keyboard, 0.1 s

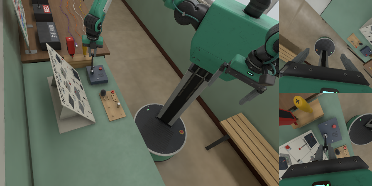R -132 659 788, 0 100 0, 98 0 21, 17. L 396 331 341, 0 100 0, -85 0 52, 110. Base. Camera 866, 19 76 63, 97 -25 0

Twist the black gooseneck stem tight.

R> x17
